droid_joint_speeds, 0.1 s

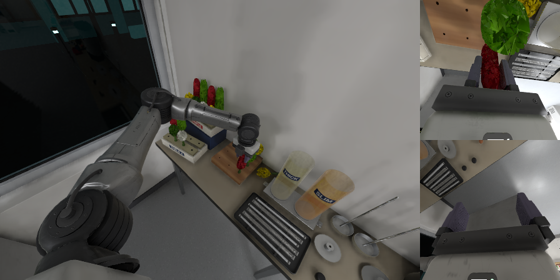R joints 114 38 -98 91 -71 97 -128, 549 -204 401, 0 0 -100, 0 -100 0, 94. L joints 93 67 -102 105 84 -78 59, 501 396 179, 8 3 -100, 34 -94 0, 32. Torso joints 325. Base. Head 66 45. Camera 193 74 697, 29 64 -71, 91 -41 0

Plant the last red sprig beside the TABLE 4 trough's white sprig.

[0.00, 0.02, 0.00, 0.02, 0.00, 0.00, 0.01, 0.00, 0.18, 0.02, 0.05, 0.00, 0.16, -0.21, -0.05, 0.75, 0.000, 0.000, 0.000, 0.00, 0.00, 0.00]
